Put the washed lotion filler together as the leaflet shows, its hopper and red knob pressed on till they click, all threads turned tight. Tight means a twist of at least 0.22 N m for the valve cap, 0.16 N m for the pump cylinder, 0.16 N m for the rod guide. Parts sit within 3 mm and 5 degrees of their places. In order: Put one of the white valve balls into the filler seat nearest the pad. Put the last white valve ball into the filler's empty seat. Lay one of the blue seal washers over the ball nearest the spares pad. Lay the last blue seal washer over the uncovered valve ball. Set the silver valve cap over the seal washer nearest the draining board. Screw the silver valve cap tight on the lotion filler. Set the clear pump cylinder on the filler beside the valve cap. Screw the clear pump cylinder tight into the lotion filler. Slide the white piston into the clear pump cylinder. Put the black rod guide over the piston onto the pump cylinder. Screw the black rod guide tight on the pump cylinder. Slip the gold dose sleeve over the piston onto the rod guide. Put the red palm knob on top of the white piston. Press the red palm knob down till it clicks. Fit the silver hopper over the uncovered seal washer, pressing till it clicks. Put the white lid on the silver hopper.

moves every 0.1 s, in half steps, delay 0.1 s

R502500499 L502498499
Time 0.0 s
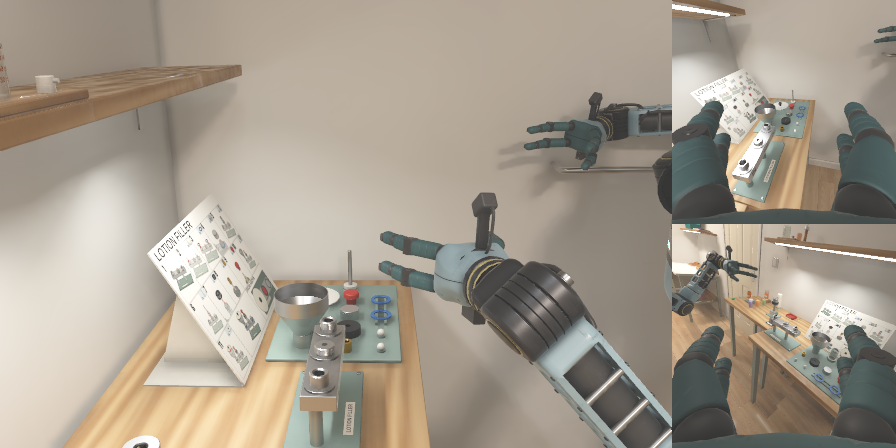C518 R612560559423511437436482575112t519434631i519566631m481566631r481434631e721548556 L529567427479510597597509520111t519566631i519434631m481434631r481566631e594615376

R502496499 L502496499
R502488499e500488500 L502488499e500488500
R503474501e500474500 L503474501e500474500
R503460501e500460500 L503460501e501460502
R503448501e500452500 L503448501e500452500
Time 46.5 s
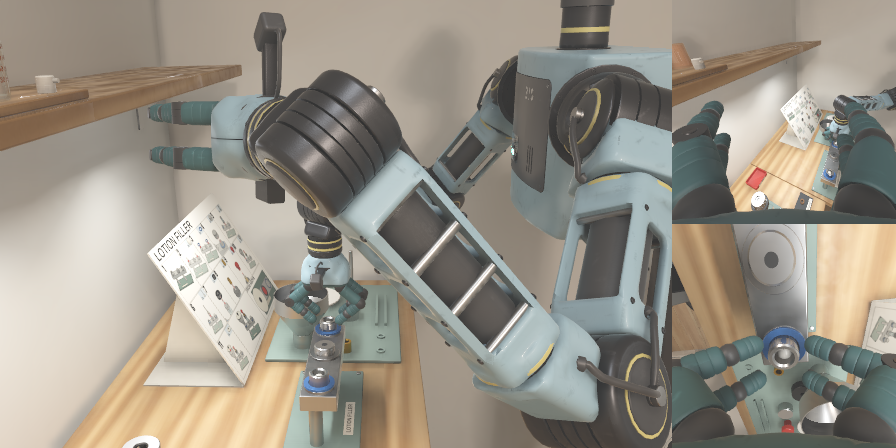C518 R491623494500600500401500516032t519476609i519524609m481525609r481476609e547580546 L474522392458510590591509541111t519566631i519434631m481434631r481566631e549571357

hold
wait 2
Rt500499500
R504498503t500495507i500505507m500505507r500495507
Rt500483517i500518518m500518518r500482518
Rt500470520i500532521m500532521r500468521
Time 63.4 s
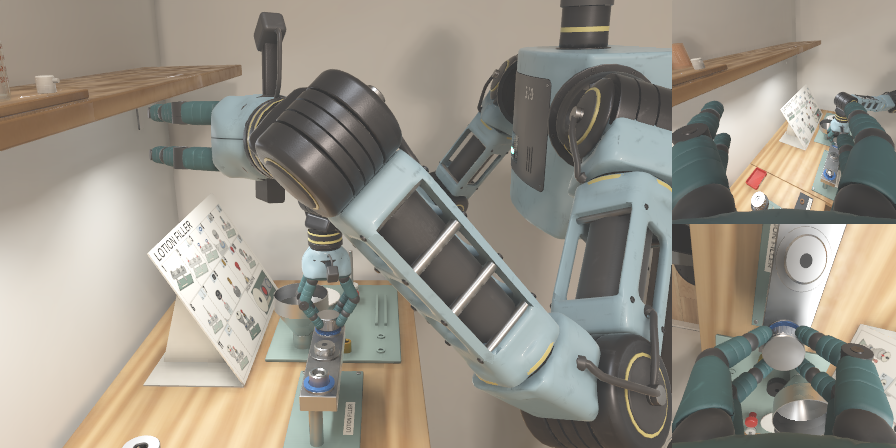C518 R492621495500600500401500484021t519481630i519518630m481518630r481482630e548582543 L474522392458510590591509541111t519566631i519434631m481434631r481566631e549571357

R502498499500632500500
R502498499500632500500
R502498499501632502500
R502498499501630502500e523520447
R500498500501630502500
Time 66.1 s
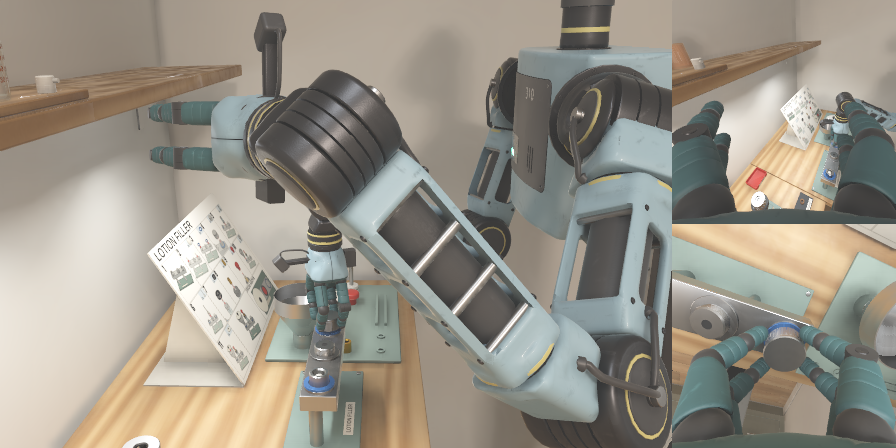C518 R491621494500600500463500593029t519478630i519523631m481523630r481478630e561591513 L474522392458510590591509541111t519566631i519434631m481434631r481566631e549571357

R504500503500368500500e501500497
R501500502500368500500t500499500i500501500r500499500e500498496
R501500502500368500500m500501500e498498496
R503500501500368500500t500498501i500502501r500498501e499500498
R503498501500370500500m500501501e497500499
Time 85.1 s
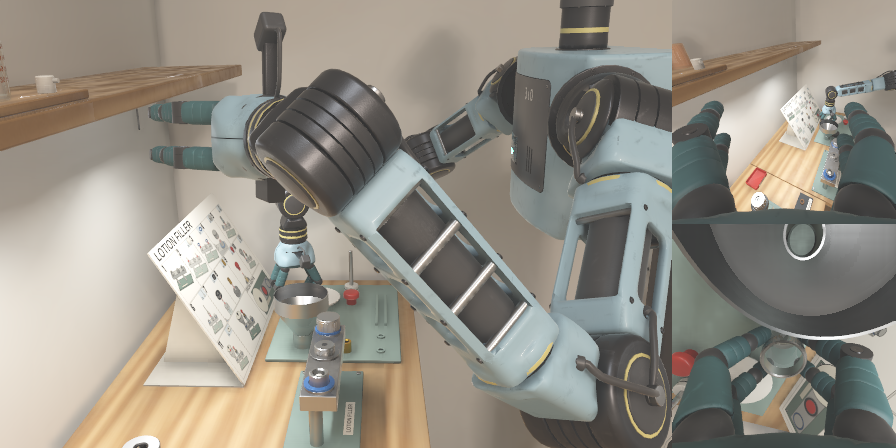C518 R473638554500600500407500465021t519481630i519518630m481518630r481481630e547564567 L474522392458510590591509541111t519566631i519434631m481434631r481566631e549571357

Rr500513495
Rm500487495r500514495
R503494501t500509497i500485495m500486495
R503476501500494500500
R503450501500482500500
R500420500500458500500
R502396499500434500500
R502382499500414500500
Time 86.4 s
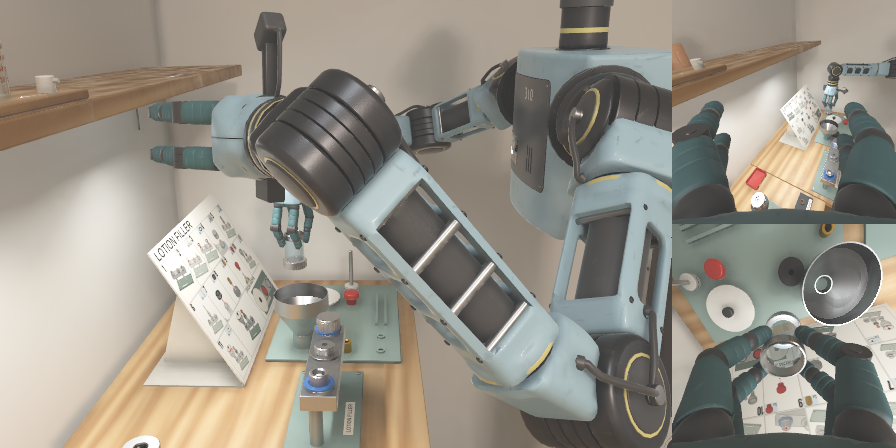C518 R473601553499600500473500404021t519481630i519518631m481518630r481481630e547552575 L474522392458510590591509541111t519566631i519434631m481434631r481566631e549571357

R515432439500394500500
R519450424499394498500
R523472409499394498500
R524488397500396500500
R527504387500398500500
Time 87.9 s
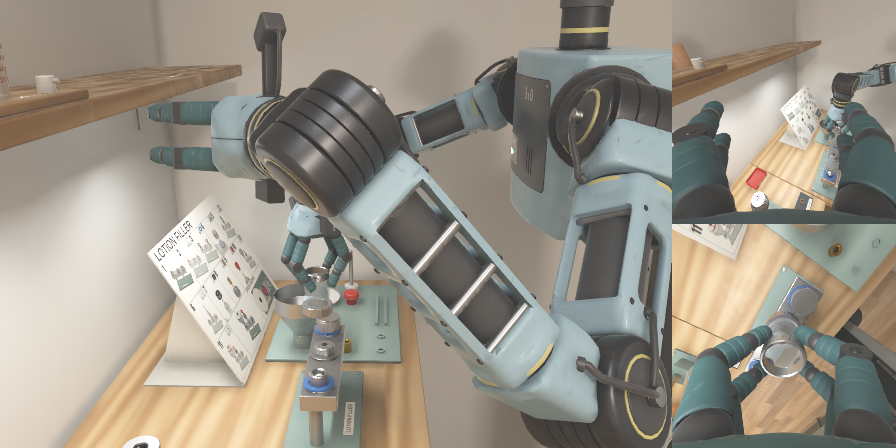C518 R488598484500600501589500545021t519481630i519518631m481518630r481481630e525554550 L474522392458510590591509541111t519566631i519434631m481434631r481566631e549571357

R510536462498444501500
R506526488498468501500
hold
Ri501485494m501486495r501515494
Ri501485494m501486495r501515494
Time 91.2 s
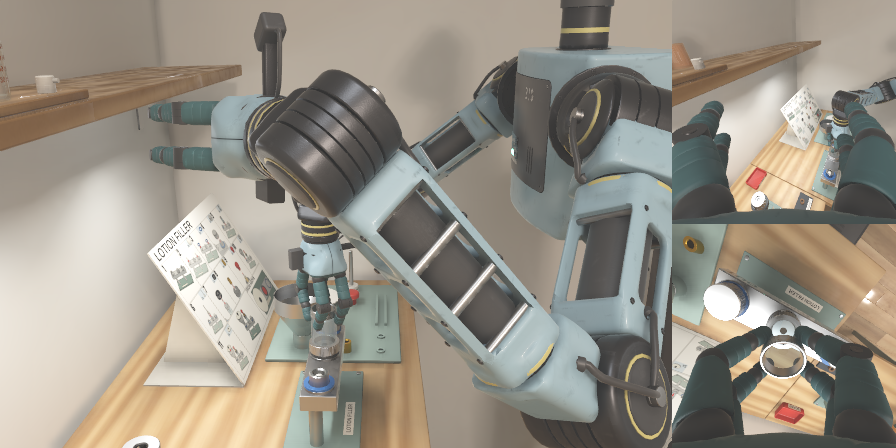C518 R490610475500600500534500406021t519481630i519518630m481518630r481481630e531570538 L474522392458510590591509541111t519566631i519434631m481434631r481566631e549571357

R503502501499636498500t499509497i502486495m502487495r502514495e501500497
R503502501499636498500i502486495m502487495r502514495e499502498
R503502501500636500500i502486495m502487495r502514495e503506496
R501502502500636500500i502486495m502486495r502514495e501502497
R501502502500636500500i502486495m502486495r502514495e500500500
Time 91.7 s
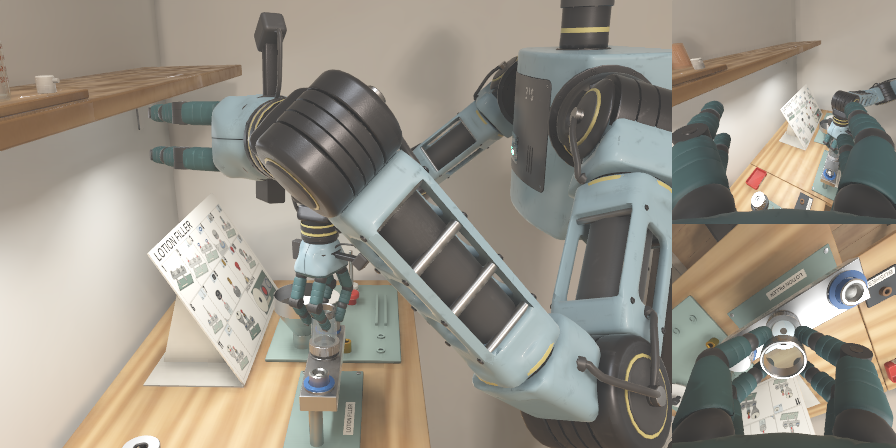C518 R490610475500600500434500425021t518481630i519518630m481518630r481481630e531571537 L474522392458510590591509541111t519566631i519434631m481434631r481566631e549571357

R501502502500636500500i502486495m502486495r502514495e502502499
R501502502500636500500i502486495m502486495r502514495e500500500
R501502502500636500500i502486495m502486495r502514495e504504498
R502502504500636500500i502486495m502486495r502514495e503502501
R504502503500636500500i502486495m502486495r502514495e501500502
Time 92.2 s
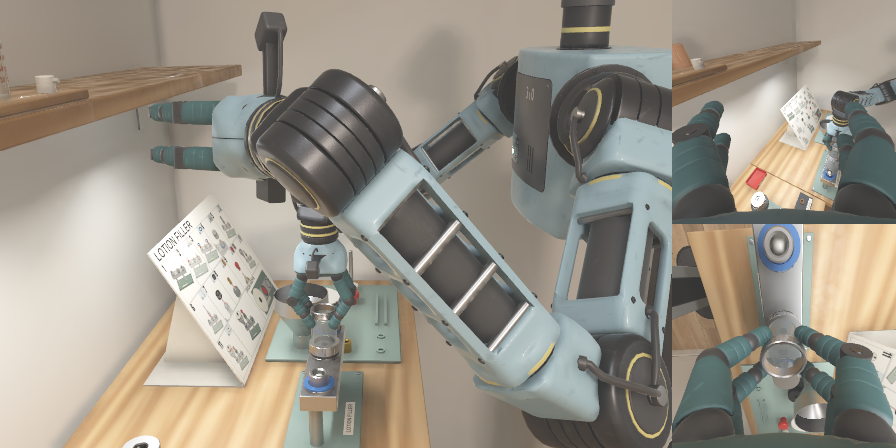C518 R490611475500600500402500522021t518481630i519518630m481518630r481481630e532571537 L474522392458510590591509541111t519566631i519434631m481434631r481566631e549571357

R504502503500636500500i502486495m502486495r502514495e504504498
R504502503500636500500i502486495m502486495r502514495e502502499
R504502503500636500500i502486495m502486495r502514495
R504502503500636500500i502486495m502486495r502514495e514520487
R504502503500610500500i502486495m502486495r502514495
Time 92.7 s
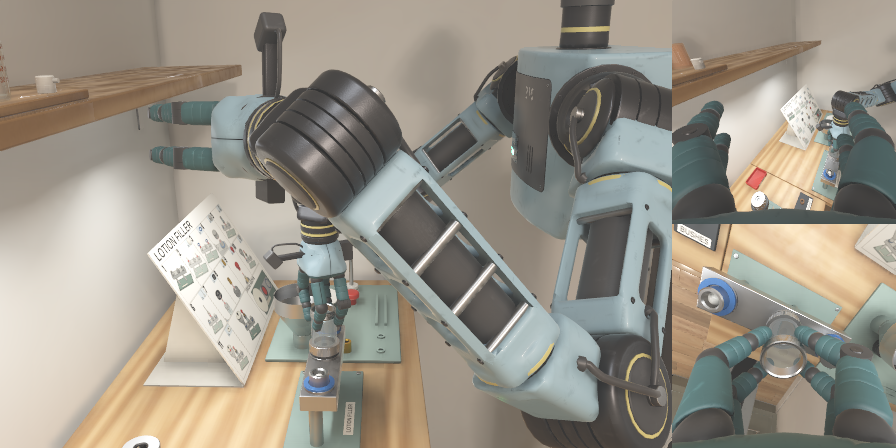C518 R490611475500600500472500596021t518481630i519518630m481518630r481481630e532572537 L474522392458510590591509541111t519566631i519434631m481434631r481566631e549571357

R504500503500564500500i502486495m502486495r502514495
R503500501500526500500i502486495m502486495r502514495
Ri502486495m502486495r502514495
Ri502486495m502486495r502514495
Ri502486495m502486495r502514495
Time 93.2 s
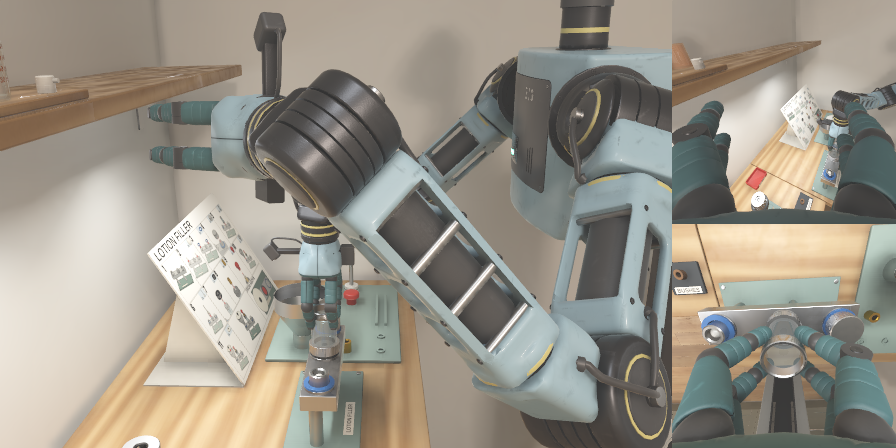C518 R490611475500600500511500599021t518481630i519518630m481518630r481481630e535575535 L474522392458510590591509541111t519566631i519434631m481434631r481566631e549571357

R501502502500498500500t500504499i501493498m501493498r501507498
R502502504500496500500t500499500i500499500m500499500r500499500
R501502502500470500500t500498500i500502500m500502500r500498500
R501502502500428500500t500497500i500503500m500503500r500497500
R503502501498392501500
R503500501498374501500e478466524
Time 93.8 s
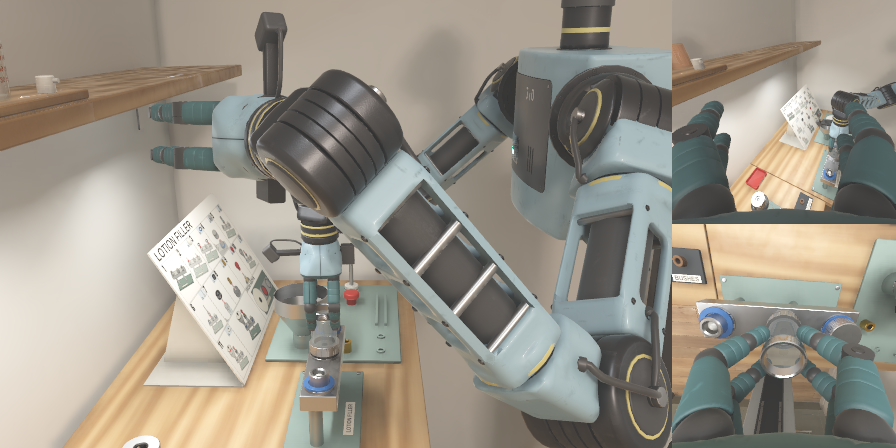C518 R490611475500600500492500600026t519479630i519521631m481520631r481479630e534574535 L474522392458510590591509541111t519566631i519434631m481434631r481566631e549571357

R503498501498370501500
R501498502500368500500
R504498503500368500500
R503498501498368501500
R503498501498370501500
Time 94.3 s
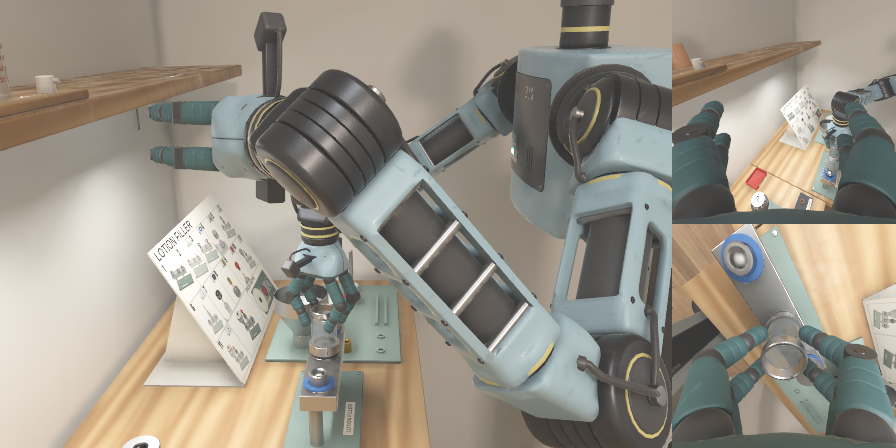C518 R490611475500600500416500554028t519477630i519522631m481522631r481478630e529567540 L474522392458510590591509541111t519566631i519434631m481434631r481566631e549571357

R501498502498370501500
R501498502500370500500e481466511
R501498502500370500500
R502498504500370500500
R502498504500368500500
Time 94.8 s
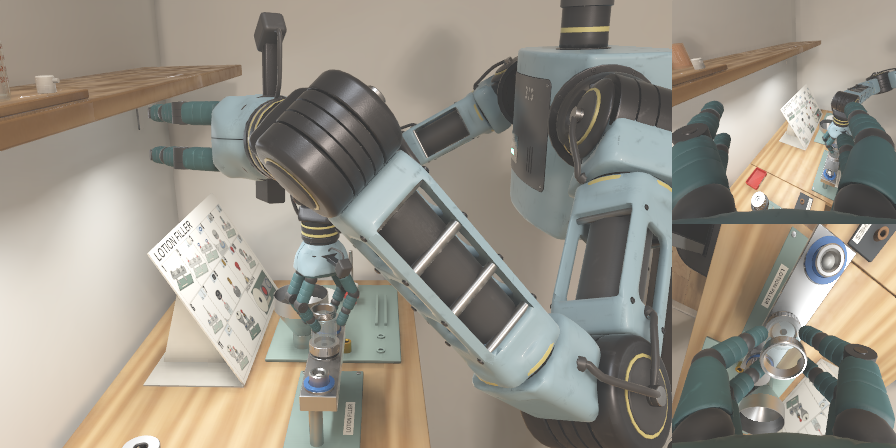C518 R490611475500600500416500446028t519477630i519522631m481522631r481477630e525560543 L474522392458510590591509541111t519566631i519434631m481434631r481566631e549571357

R504498503500368500500i500501500m500501500
R503498501500368500500
R503498501500370500500
R501498502500370500500
R503500501500370500500t500499500i500501500m500501500r500499500
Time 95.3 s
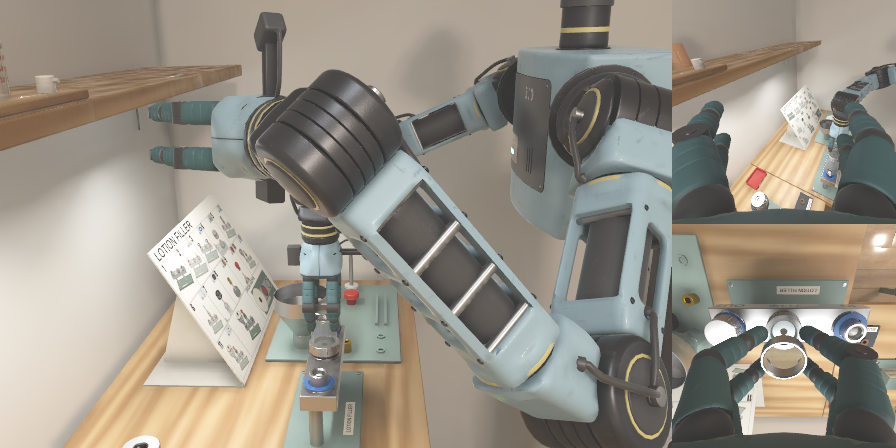C518 R490611475500600500505500400029t519477630i519523631m481523631r481477630e523555544 L474522392458510590591509541111t519566631i519434631m481434631r481566631e549571357

R501498502498370501500e490474503
R504500503498368501500
R502498504500368500500
R502498504500394500500i500501500
R503498501500438500500
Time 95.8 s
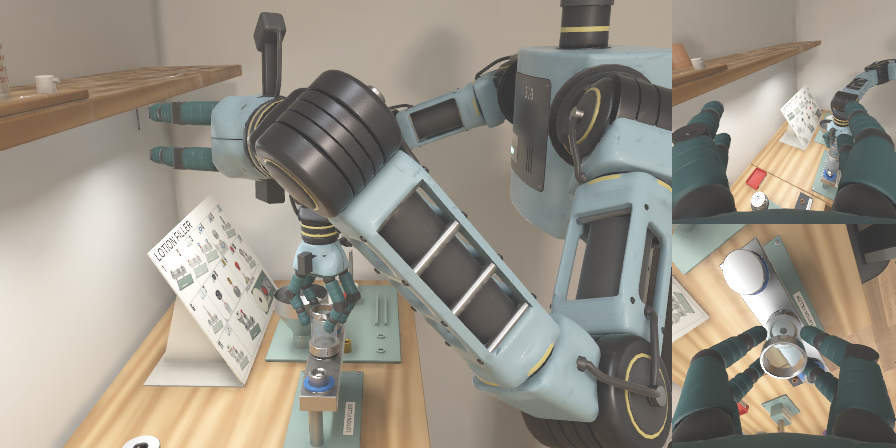C518 R490611475500600499583499444031t519476631i519523631m481523631r481477631e521549545 L474522392458510590591509541111t519566631i519434631m481434631r481566631e549571357

hold
hold
hold
R502500504500504500500t500504500i500496500m500496500r500504500
R502500504500508500500
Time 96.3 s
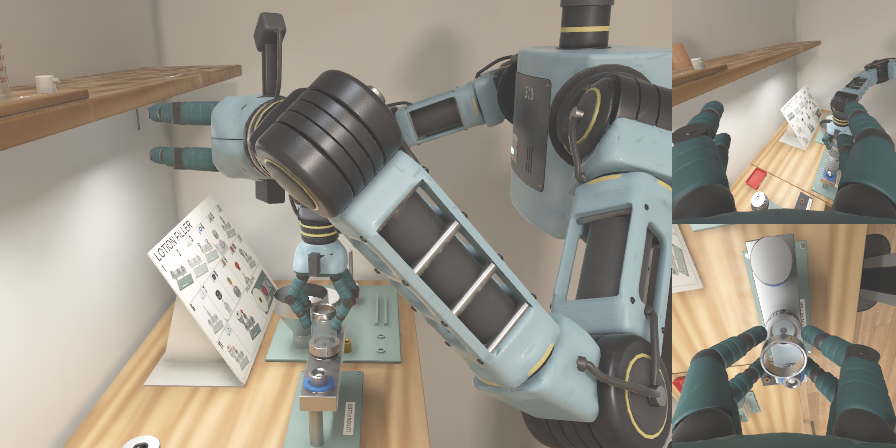C518 R490611475501600500598499479032t519476631i519524631m481523631r481476631e521548545 L474522392458510590591509541111t519566631i519434631m481434631r481566631e549571357

R501500502500510500500i500496500m500496500
R503500501500518500500t500499500i500498500m500500501r500499500
R503500501500556500500t500503499i500494498m500494498r500505498
R503500501500596500500t500507498i500489497m500488496r500511497
R503498501500624500500t500508498i500490497m500488496r500511497
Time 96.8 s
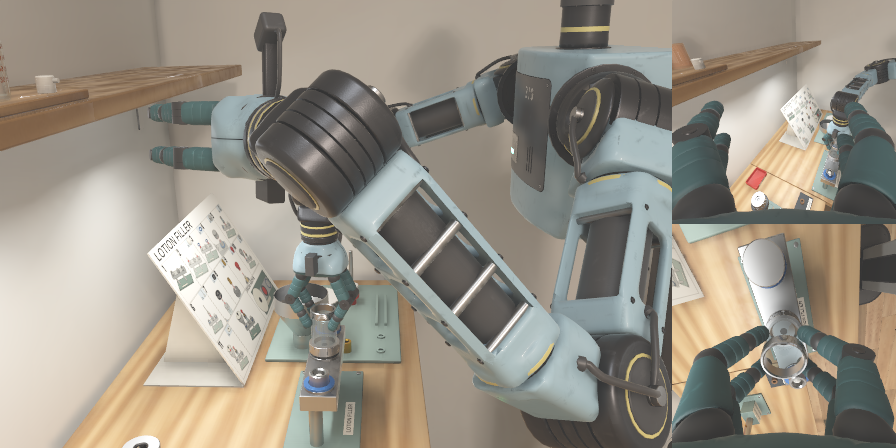C518 R490611475501600500593499464025t519479631i519520631m481521631r481479630e521549545 L474522392458510590591509541111t519566631i519434631m481434631r481566631e549571357

R503498501500632500500t500508498i500489497m500488496r500511497e505516497
R503498501500634500500i500488496m500487496r500513496
R503498501500634500500t500508497i500487495m500486495r500514495
R503498501500636500500m500487495
R504498503500636500500
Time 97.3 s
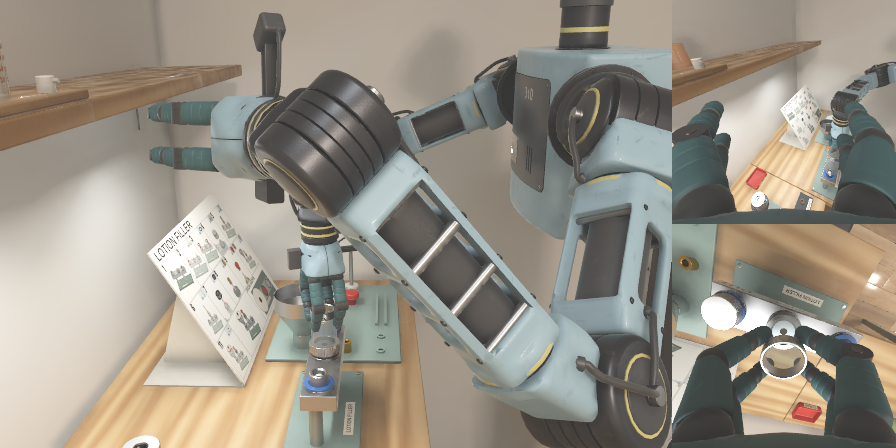C518 R490611475500600500518500402021t519481630i519518630m481518630r481481630e523554544 L474522392458510590591509541111t519566631i519434631m481434631r481566631e549571357

R504498503500634500500
R503498501500634500500e508520494
R503498501500634500500
R503498501500634500500
R503498501500634500500
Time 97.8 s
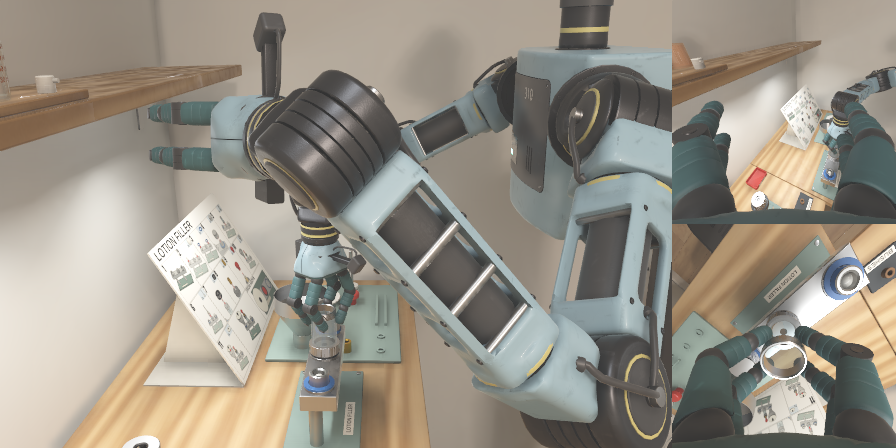C518 R490611475500600500430500429020t519482630i519518630m481518630r481481630e525559543 L474523392458510590591509541111t519566631i519434631m481434631r481566631e549571357

R503498501500636500500
R503498501500636500500
R503498501500634500500e516526488
R503498501500634500500
R503498501500634500500
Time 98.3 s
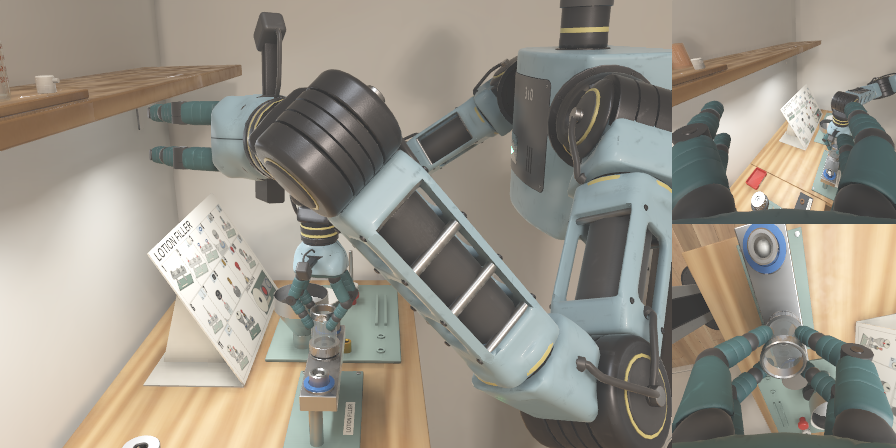C518 R490611475501600500407501538020t519482630i519518630m481518630r481481630e529566540 L474522392458510590591509541111t519566631i519434631m481434631r481566631e549571357

R503498501500634500500
R503498501500634500500e519530480
R503498501500636500500
R503498501500628500500
R503498501500588500500
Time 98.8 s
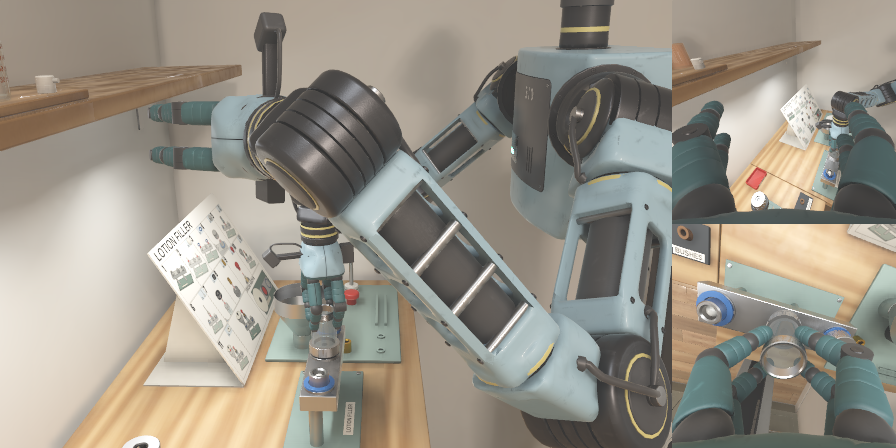C518 R490611475501600499488501599020t519482630i519518630m481518630r481481630e533573536 L474522392458510590591509541111t519566631i519434631m481434631r481566631e549571357

hold
hold
hold
R503498501501500502500
hold
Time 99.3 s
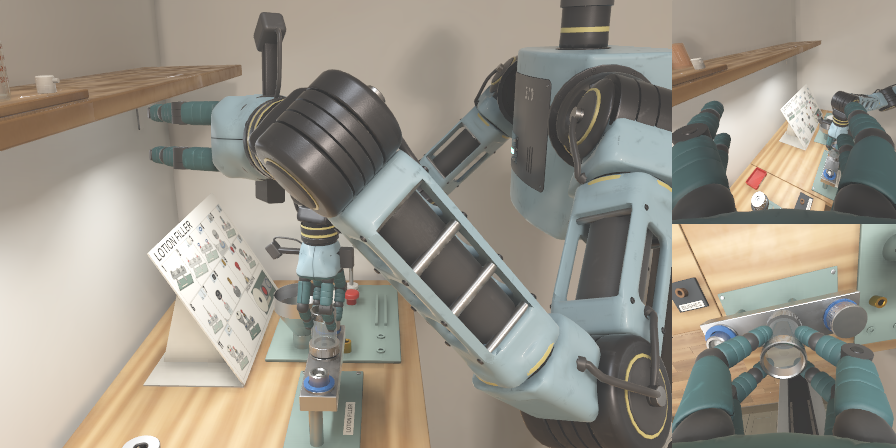C518 R490611475501600499527501596020t519482630i519518630m481518630r481481630e536576534 L474522392458510590591509541111t519566631i519434631m481434631r481566631e549571357

hold
R503498501500498500500t499505499i500491497m500490497r500510497
R503498501500486500500t500502500i500497499m500497499r500504499
R503498501500448500500t500499500i500501500m500501500r500499500
R503498501500404500500t500497500i500502500m500503500r500497500e477472522
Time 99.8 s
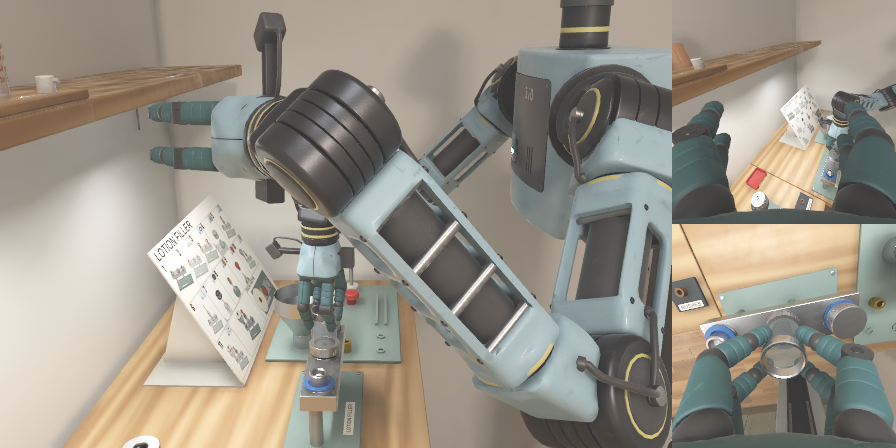C518 R490611475500600500524500597022t519481630i519519630m481519631r481481630e535576534 L474522392458510590591509541111t519566631i519434631m481434631r481566631e549571357

R501498502500376500500
R501498502498368501500
R501500502497366499500
R504500503497366499500t500501500
R504498503500364500500
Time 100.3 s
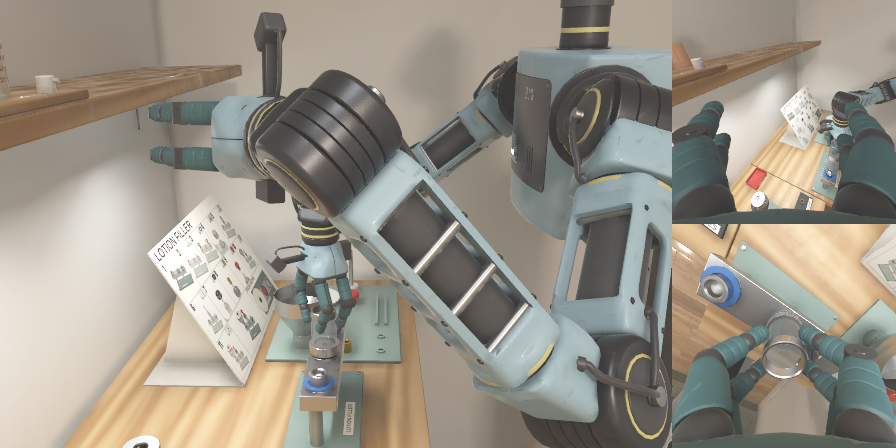C518 R490611474500600500439500579027t519478630i519522631m481522631r481478630e531569538 L474522392458510590591509541111t519566631i519434631m481434631r481566631e549571357

R503498501498364501500e479464517
R501498502500364500500
R502498504500366500500m500499500
R501498502500366500500
R503498501498366501500
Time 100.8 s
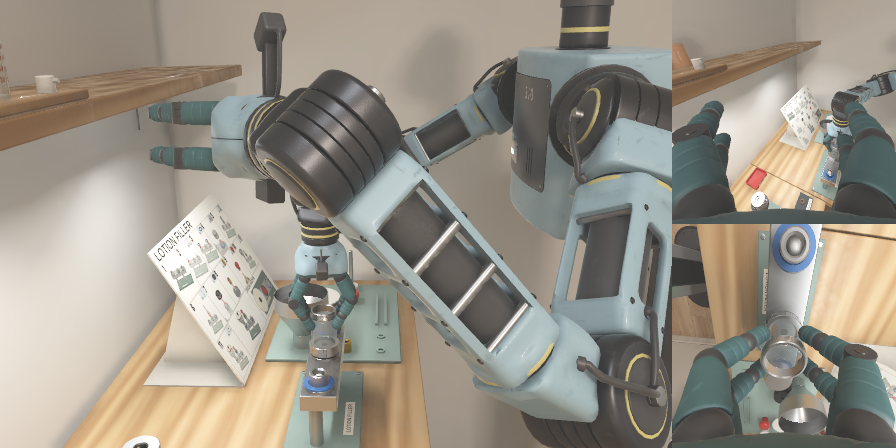C518 R490611475500600500401500484026t519479630i519521630m481522631r481478630e526562542 L474522392458510590591509541111t519566631i519434631m481434631r481566631e549571357

R504500503498364501500
R502500504498364501500
R501498502500364500500
R503498501500366500500e486470502
R503498501500366500500
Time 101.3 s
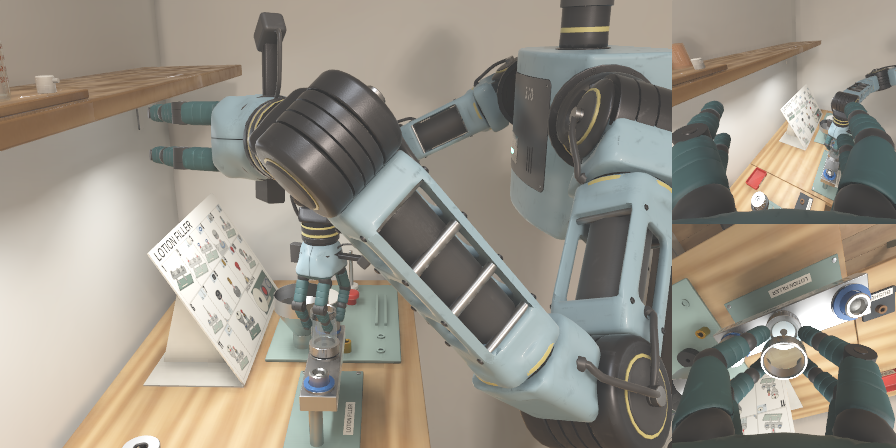C518 R490611475500600499457499410026t519479630i519521630m481521631r481478630e524557544 L474522392458510590591509541111t519566631i519434631m481434631r481566631e549571357

R501498502500366500500
R501498502500364500500
R501500502500364500500
R503498501498364501500t500500499
R503498501498374501500
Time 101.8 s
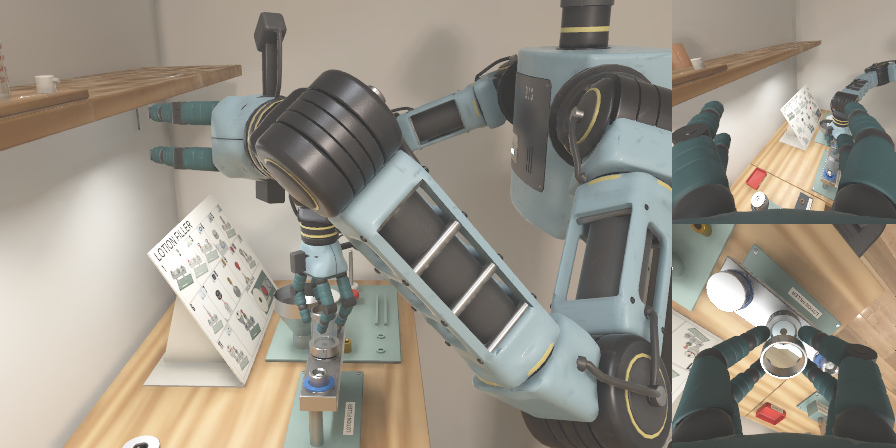C518 R490611475501600500567500426026t519479630i519521630m481521631r481478630e521551544 L474522392458510590591509541111t519566631i519434631m481434631r481566631e549571357

R504498503498412501500
hold
hold
hold
R501500502501500502500
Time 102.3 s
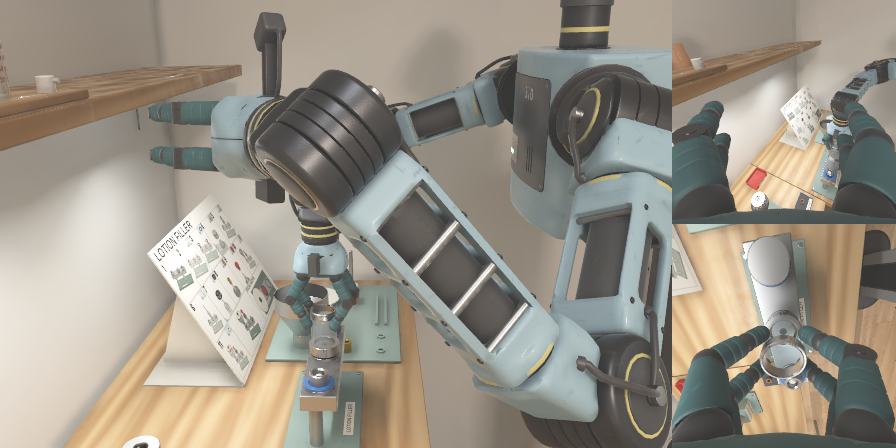C518 R490611475501600499597499477026t519479629i519521630m481521631r481478630e521549545 L474522392458510590591509541111t519566631i519434631m481434631r481566631e549571357

hold
hold
R503498501500504500500t499496502i500497501m500501501r500503501
R503498501500506500500
R503500501500510500500i500501500r500504500
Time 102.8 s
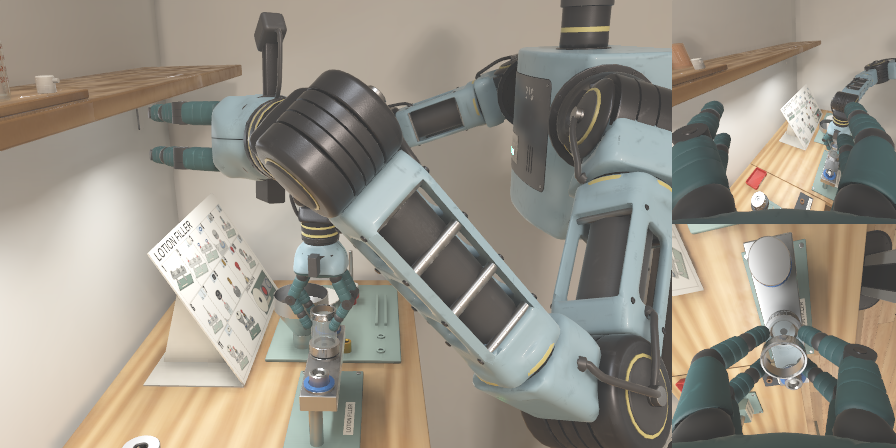C518 R490611475500600500597500476027t519478630i519521631m481522631r481478631e521549545 L474522392458510590591509541111t519566631i519434631m481434631r481566631e549571357

R501500502500518500500t500502500i500496499m500495499r500503499
R501500502500556500500t500507498i500490496m500488496r500509496e499502498
R503500501500596500500t500511497i500484495m500483494r500515495
R503498501500624500500t500509497i500485494r500514495
R502498504499632498500r500514495
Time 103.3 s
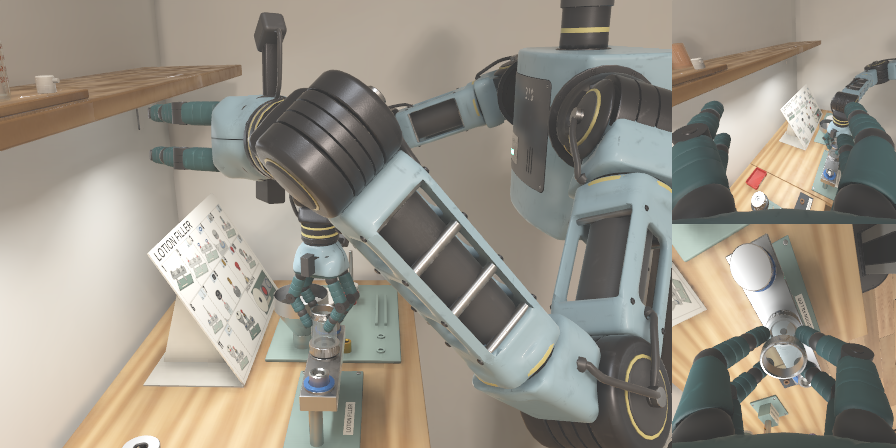C518 R490611475500600500589500454024t518479630i519519630m481518630r481481630e521550545 L474522392458510590591509541111t519566631i519434631m481434631r481566631e549571357

R502498504500634500500i500486495
R504498503500634500500
R504498503500636500500
R504498503499636498500e508518494
R504498503500634500500
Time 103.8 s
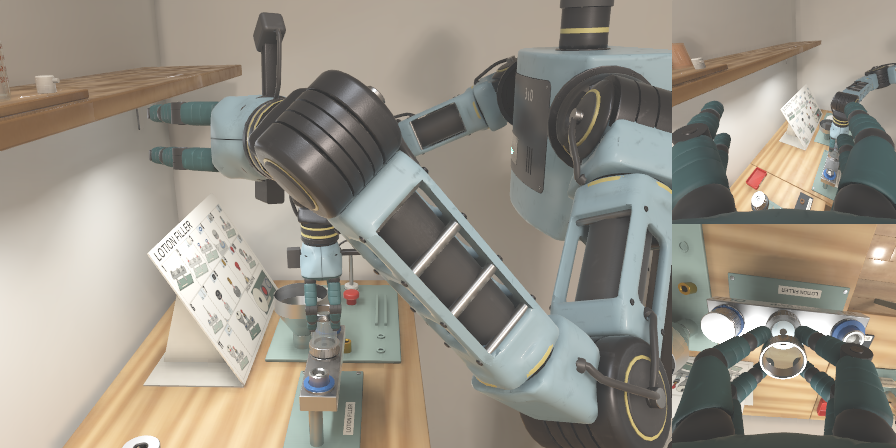C518 R490611475500600500495500400022t519480630i519518630m481517630r481481630e523555544 L474523392458510590591509541111t519566631i519434631m481434631r481566631e549571357

R504498503500634500500
R504498503500634500500
R503498501500634500500
R504498500500634500500
R504498500500636500500e513526489
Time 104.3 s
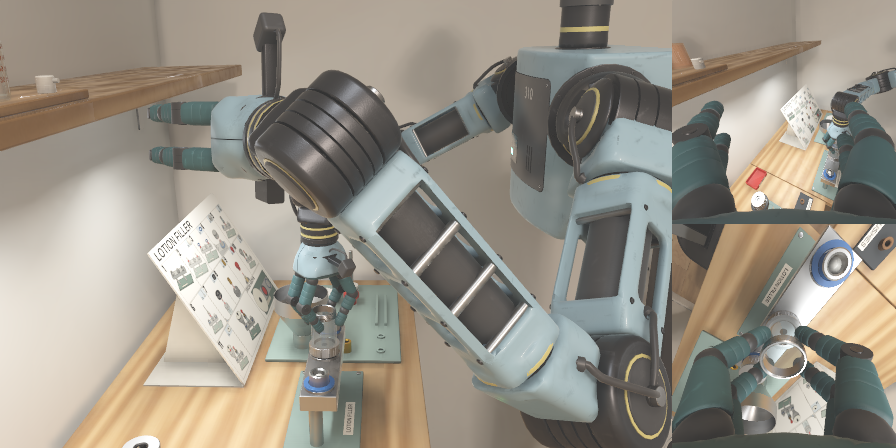C518 R490611475500600500410500457022t519480630i519518630m481517630r481481630e526561543 L474522392458510590591509541111t519566631i519434631m481434631r481566631e549571357

R504498500500636500500
R504498500500634500500
R504498500500634500500
R503498501500634500500
R503498501500634500500e518528482
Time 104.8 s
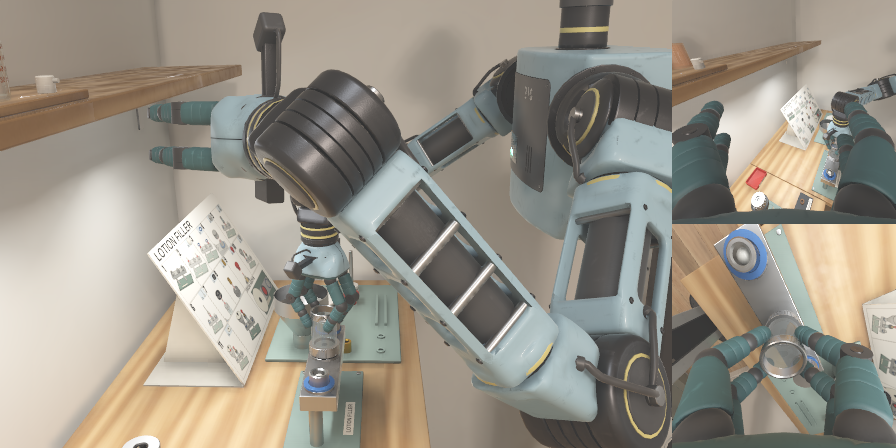C518 R490611475501600500419500558022t519480630i519518630m481517630r481482630e530567540 L474522392458510590591509541111t519566631i519434631m481434631r481566631e549571357

R503498501500634500500
R502498499500634500500
R502498499500626500500
R502498499500588500500e512518483
hold
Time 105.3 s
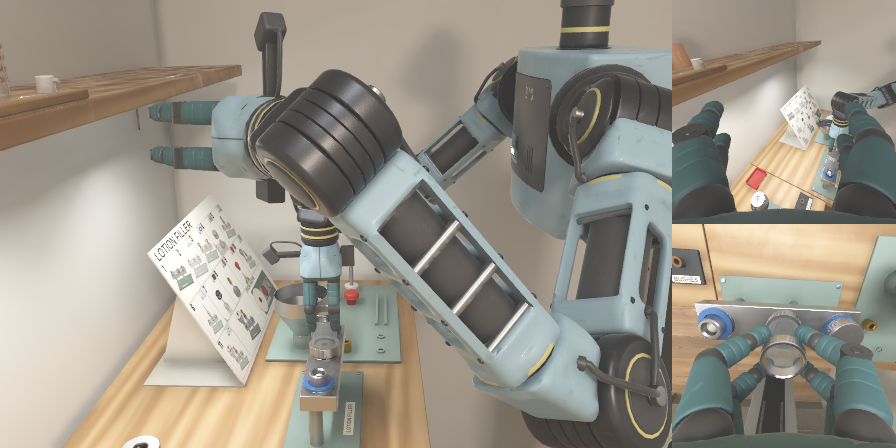C518 R490612475501600499510501599021t519480630i519518630m481517630r481481630e535575535 L474522392458510590591509541111t519566631i519434631m481434631r481566631e549571357

R503498501501512502500
hold
hold
R500498500500496500500t500505499i500489496m500491497r500511496
R500498500500486500500t500502500i500496499m500497499r500504499
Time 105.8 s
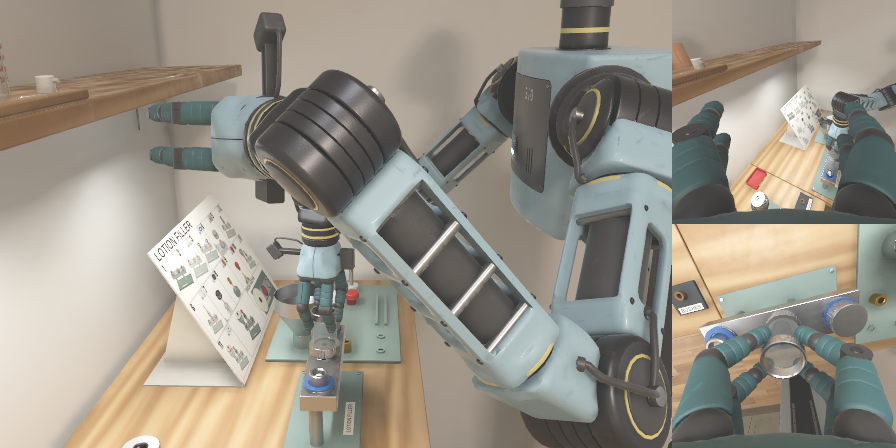C518 R490612475500600500529500596022t519480630i519518630m481517630r481482630e535576534 L474522392458510590591509541111t519566631i519434631m481434631r481566631e549571357

R502498499498448501500t500499500i500501500m500501500r500499500
R501498502498404501500t500497500i500502500m500502500r500497500
R501498502498374501500r500498500
R501498502500366500500
R501500502500364500500t500501500e475462521
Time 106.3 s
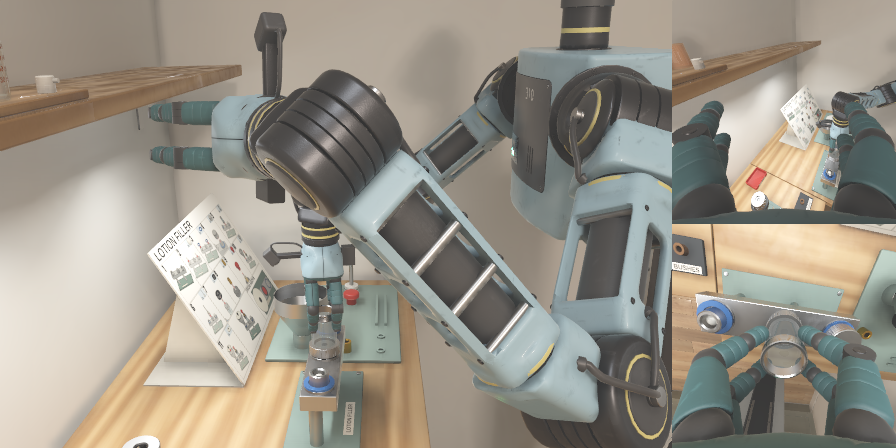C518 R490611475500600500480500598028t519478630i519521631m481520631r481479630e533573537 L474522392458510590591509541111t519566631i519434631m481434631r481566631e549571357

R501500502500364500500
R503498501498364501500
R503498501498364501500
R503498501498364501500
R503498501500364500500m500499499
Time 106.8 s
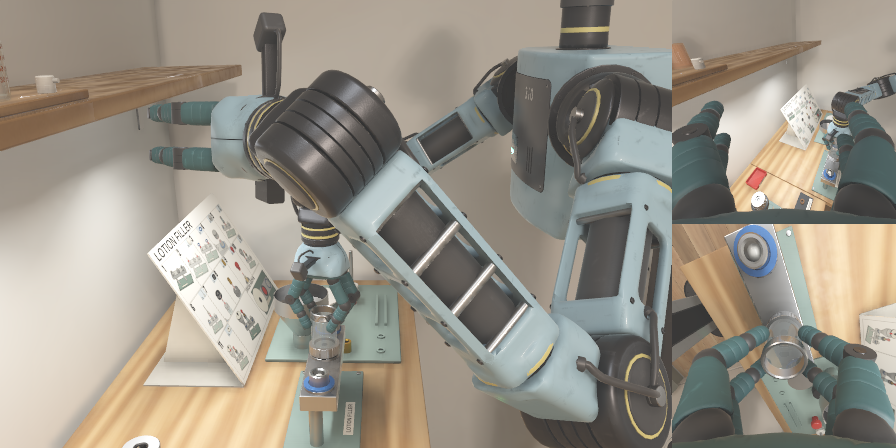C518 R490611475500600500404500528027t519479630i519521631m481521631r481478631e528565541 L474522392458510590591509541111t519566631i519434631m481434631r481566631e549571357

R503498501500364500500
R503500501500364500500e482466509
R502500504500364500500
R502498504500364500500m500498500
R503498501500364500500
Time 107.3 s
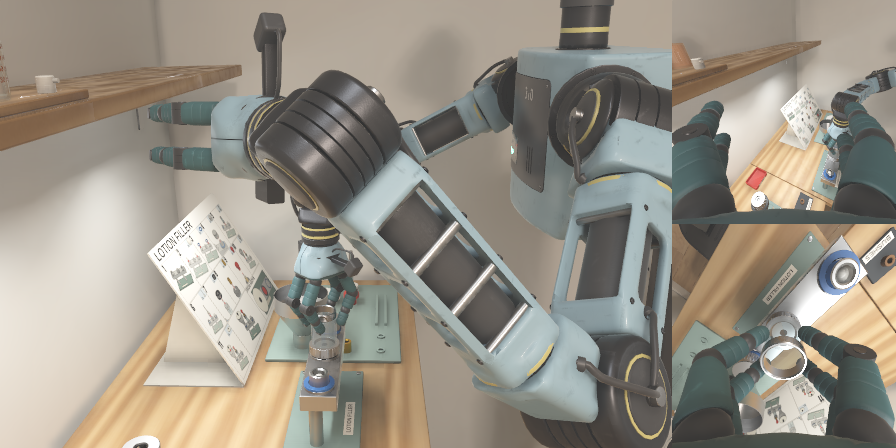C518 R490612474500600500423500436026t519479630i519521631m481521630r481478631e524558543 L474523392458510590591509541111t519566631i519434631m481434631r481566631e549571357

R503498501500364500500
R503498501500362500500
R504498503500362500500
R502498504500364500500
R502500504500364500500
